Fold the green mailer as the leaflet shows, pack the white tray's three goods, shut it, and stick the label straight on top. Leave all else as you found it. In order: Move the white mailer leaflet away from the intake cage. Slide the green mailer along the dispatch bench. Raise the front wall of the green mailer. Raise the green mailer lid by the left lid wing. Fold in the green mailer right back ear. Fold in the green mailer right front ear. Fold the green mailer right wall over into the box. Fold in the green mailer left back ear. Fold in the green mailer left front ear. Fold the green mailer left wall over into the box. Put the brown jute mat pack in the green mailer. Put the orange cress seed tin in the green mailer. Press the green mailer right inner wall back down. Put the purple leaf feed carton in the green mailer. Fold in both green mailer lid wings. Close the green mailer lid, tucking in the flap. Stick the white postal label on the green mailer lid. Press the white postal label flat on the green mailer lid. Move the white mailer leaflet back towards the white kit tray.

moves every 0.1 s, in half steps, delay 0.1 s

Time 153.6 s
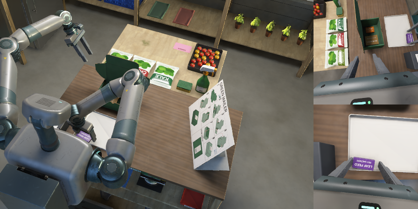C551 R426880490508598516589500455100e491770493 L421825588542590486469499405055e341766530

hold
R500502494
R498504492
R496508492
R496508492
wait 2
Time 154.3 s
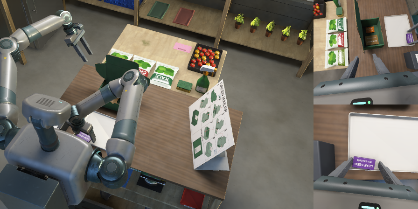C551 R425882489508598516589500455100e490772493 L421825588542590486469499405055e341766530

R500500496
R500500496500500500497
R500500496500500500496
hold
R502498498500500500497
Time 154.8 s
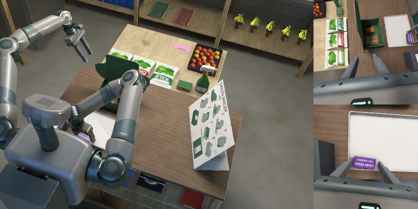C551 R425882489508598516589500455096e490772493 L421825588542590486469499405055e341766530

R502498498
R502498498500500500497
hold
R502498498500500500497
hold
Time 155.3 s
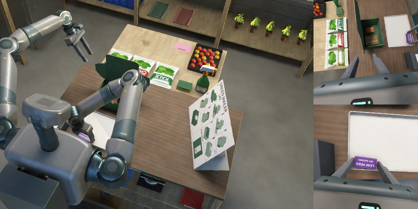C551 R425882489508598516589500455087e490772493 L421825588542590486469499405055e341766530

R502498498500500500497
hold
R500498498500500500497
hold
hold
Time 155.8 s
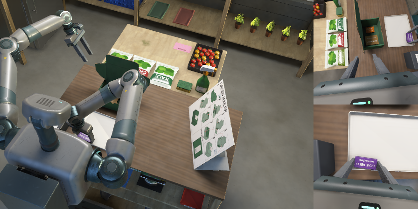C551 R425882489508598516589500455084e490772493 L421825588542590486469499405055e341766530

hold
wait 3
R502480496e504482498
R504458502e510464494
R516434531e529444487
R529420567500496500500e551436480
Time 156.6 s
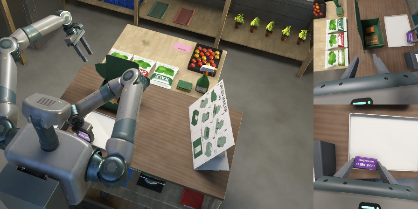C551 R425877490508598516589500455084e491767493 L421825588542590486469499405055e341766530

R543422602500494500500e567442475
R552432628500492500500e573456474
R559440641500492500500e569472477
R561446647502492500500e559486481
R563450649502492500500e549496486
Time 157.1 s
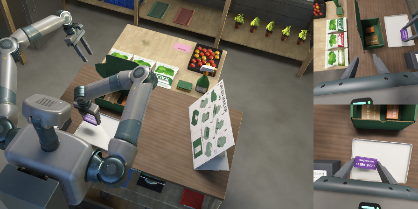C551 R435865513508599515591499459084e504759488 L421825588542590486469499405055e341766530

R563454651502492500500e538506490
R563462653502492500500e526518497
R565470653502490500500e512528503
R563480651502490500500e498538510
R561490645502490500500e489548515
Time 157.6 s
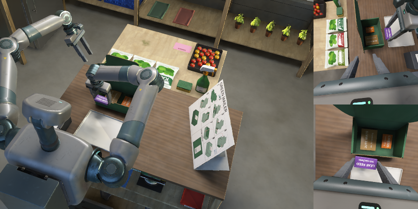C551 R447858543506599516593500464084e509761487 L421825588542590486469499405055e341766530

R552498622e479546517
R539502592
R525502559502496500500
R514500531
R507500514
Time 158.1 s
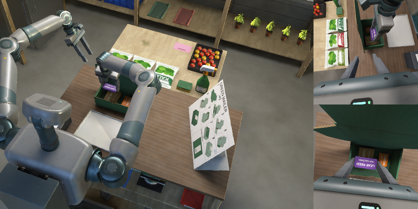C551 R455858561506599516595500468084e506767489 L421825588542590486469499405055e340766530

hold
R502500500502500500500
hold
hold
hold
R502528494
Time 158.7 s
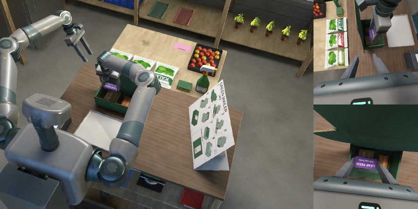C551 R455858562506598517595500468084e506768489 L421825588542590486469499405055e340766530

R502560492
R502588492
R502596496e488560509
R502586496
R502568496
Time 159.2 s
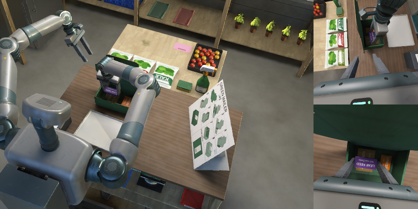C551 R455871562506598516595500468084e505777490 L421825588542590486469499405055e341766530

R500540496
R502520496500500500510
hold
hold
hold
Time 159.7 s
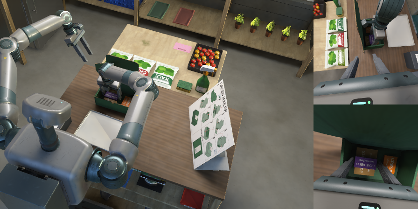C551 R455878562506598516595500468094e504780491 L421825588542590486469499405055e340766530

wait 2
R500464498
R500428498
R502396498
R506386494500498500497e512436489
R529382487502492500500e535432480
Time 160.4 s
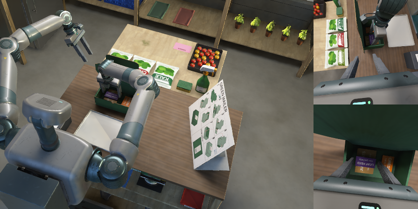C551 R455868562506598517595500468094e506773490 L421825588542590486469499405055e340766530

R559382479502486502500e564430467
R591388470504474504497e602436449
R614396464506462504500e625448434
R626406464508450506497e638464421
R628412466510438506500e638478413
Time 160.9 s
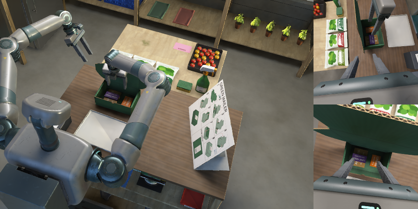C551 R469847558502598520598502482084e525760479 L421825588542590486469499405055e341766530

R623422472510430508497
R615430478512424507500
R607442487512420507497
R602450493514420507500
R594458501514420507497
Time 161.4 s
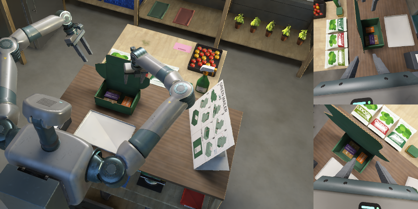C551 R491833553486596525595506530079e548761463 L421825588542590486469499405055e340766530

R588466508514418507500e541542470
R583474514514418507497
R579478518514418507500
R573484520514420509497
R567488523514424507500
